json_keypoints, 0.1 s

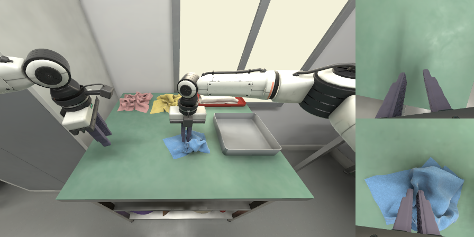R 482 -35 28, 0 0 -100, 0 -100 0, 9. L 422 260 109, 10 0 -100, -95 -30 -10, 34. Base. Head 0 43. Camera 153 0 456, 73 0 -68, 0 -100 0
{"right": {"points": [481.7, -35.2, 147.7, 481.8, -21.1, 27.6, 481.7, -49.9, 27.7]}, "left": {"points": [410.4, 259.4, 228.4, 396.5, 251.6, 106.4, 448.1, 268.0, 111.6]}, "base": [0.0, 0.0, 0.000], "head": [0.000, 0.749]}

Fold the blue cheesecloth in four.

{"right": {"points": [479.7, -35.2, 152.7, 479.8, -23.1, 32.6, 479.7, -47.9, 32.7]}}
